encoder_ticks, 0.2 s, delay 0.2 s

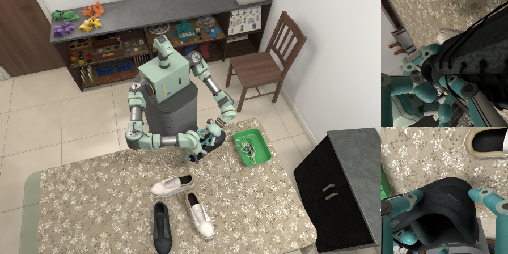R joints 105 38 -101 94 -99 96 -9, 517 -161 243, -5 19 -98, -83 -55 -7, 88, tips 0 -46 146, 42 25 147, -53 29 146. L joints 57 5 -32 95 111 -109 11, 509 -103 278, -1 -81 -59, -2 59 -81, 9, tips 0 0 146, 16 -10 109, -17 -9 108. Torso joints 338. Base. Camera 994 -568 1564, -41 32 -85, 64 77 -1
3244,2477,900,3116,925,3140,1946,88,0,-46,146,42,25,147,-53,29,146,2697,2109,1685,3132,3315,803,2174,9,0,0,146,16,-10,109,-17,-9,108,338,0,0,2048

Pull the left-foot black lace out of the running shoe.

3244,2479,903,3115,929,3140,1944,73,-1,-22,140,16,12,141,-17,5,138,2560,2054,1844,3153,3303,913,2000,10,0,-1,146,16,-10,109,-17,-9,108,337,0,0,2048
